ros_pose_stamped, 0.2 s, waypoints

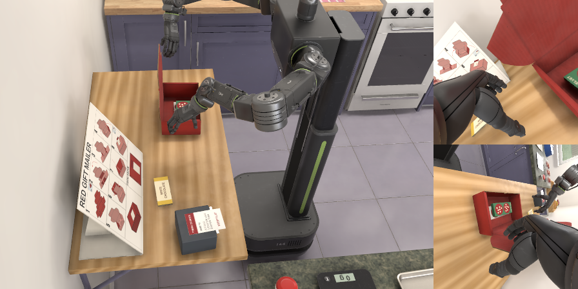R 538 -192 193, 47 -3 -88, -36 91 -22, 57, tips 12 4 104, 17 74 105, 4 74 105, -10 75 102, -23 76 91. L 493 193 122, 0 -1 -100, -100 -3 0, 74, tips 12 4 104, 18 -83 106, 3 -82 105, -11 -84 102, -23 -81 89. Base. Camera 564 1305 1200, -12 -68 -72, -99 12 5
right_pose: {position: {x: 0.5380, y: -0.1923, z: 0.1925}, orientation: {x: -0.207, y: 0.948, z: -0.066, w: 0.234}}
right_gripper: {position: 0.0573}
right_thumb: {thumb_x: 0.0124, thumb_y: 0.0043, thumb_z: 0.1045}
right_index: {index_x: 0.0172, index_y: 0.0742, index_z: 0.1053}
right_middle: {middle_x: 0.0035, middle_y: 0.0741, middle_z: 0.1050}
right_ring: {ring_x: -0.0105, ring_y: 0.0748, ring_z: 0.1023}
right_little: {little_x: -0.0226, little_y: 0.0760, little_z: 0.0911}
left_pose: {position: {x: 0.4933, y: 0.1934, z: 0.1217}, orientation: {x: 0.717, y: -0.697, z: 0.002, w: 0.003}}
left_gripper: {position: 0.0744}
left_thumb: {thumb_x: 0.0124, thumb_y: 0.0044, thumb_z: 0.1045}
left_index: {index_x: 0.0175, index_y: -0.0828, index_z: 0.1057}
left_middle: {middle_x: 0.0028, middle_y: -0.0824, middle_z: 0.1054}
left_ring: {ring_x: -0.0109, ring_y: -0.0835, ring_z: 0.1020}
left_little: {little_x: -0.0226, little_y: -0.0805, little_z: 0.0895}
base: {forward: 0.0000, left: 0.0000, turn_left: 0.000}

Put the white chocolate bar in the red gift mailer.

right_pose: {position: {x: 0.5381, y: -0.1919, z: 0.1924}, orientation: {x: -0.207, y: 0.948, z: -0.066, w: 0.234}}
right_gripper: {position: 0.0570}
right_thumb: {thumb_x: 0.0126, thumb_y: 0.0048, thumb_z: 0.1045}
right_index: {index_x: 0.0171, index_y: 0.0738, index_z: 0.1050}
right_middle: {middle_x: 0.0035, middle_y: 0.0743, middle_z: 0.1050}
right_ring: {ring_x: -0.0104, ring_y: 0.0746, ring_z: 0.1024}
right_little: {little_x: -0.0226, little_y: 0.0762, little_z: 0.0910}
left_pose: {position: {x: 0.5164, y: 0.2665, z: 0.1140}, orientation: {x: 0.726, y: -0.688, z: -0.001, w: 0.000}}
left_gripper: {position: 0.0740}
left_thumb: {thumb_x: 0.0125, thumb_y: 0.0043, thumb_z: 0.1045}
left_index: {index_x: 0.0174, index_y: -0.0828, index_z: 0.1057}
left_middle: {middle_x: 0.0029, middle_y: -0.0826, middle_z: 0.1054}
left_ring: {ring_x: -0.0109, ring_y: -0.0837, ring_z: 0.1020}
left_little: {little_x: -0.0231, little_y: -0.0838, little_z: 0.0885}
base: {forward: 0.0000, left: -0.0001, turn_left: 0.000}
